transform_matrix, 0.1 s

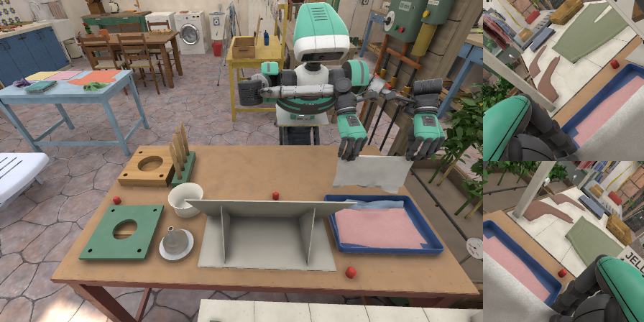R 601 47 219, 13 2 -99, 98 16 14, 0, tips 15 37 125, 21 50 125, 4 51 127, -13 47 122, -28 49 109. L 603 234 219, 14 -2 -99, -97 19 -14, 0, tips 17 -34 124, 21 -48 125, 5 -46 126, -12 -47 122, -28 -49 110. Base. Camera 1206 -271 696, -77 -6 -63, -5 100 -3
right matrix: -0.156 0.978 0.135 0.601 0.988 0.155 0.019 0.047 -0.002 0.136 -0.991 0.219; gripper: 0.000; thumb: 0.015 0.037 0.125; index: 0.021 0.050 0.125; middle: 0.004 0.051 0.127; ring: -0.013 0.047 0.122; little: -0.028 0.049 0.109
left matrix: -0.191 -0.972 0.136 0.603 -0.982 0.190 -0.019 0.234 -0.007 -0.137 -0.991 0.219; gripper: 0.000; thumb: 0.017 -0.034 0.124; index: 0.021 -0.048 0.125; middle: 0.005 -0.046 0.126; ring: -0.012 -0.047 0.122; little: -0.028 -0.049 0.110
base: 0.000 0.000 0.000

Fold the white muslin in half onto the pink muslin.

right matrix: -0.161 0.975 0.155 0.611 0.987 0.158 0.026 0.048 0.001 0.157 -0.988 0.220; thumb: 0.016 0.056 0.118; index: 0.020 0.040 0.122; middle: 0.005 0.044 0.123; ring: -0.013 0.048 0.122
left matrix: -0.191 -0.969 0.157 0.611 -0.982 0.190 -0.022 0.235 -0.008 -0.159 -0.987 0.219; thumb: 0.017 -0.051 0.119; index: 0.020 -0.038 0.121; middle: 0.005 -0.041 0.122; ring: -0.012 -0.048 0.122; little: -0.028 -0.050 0.110
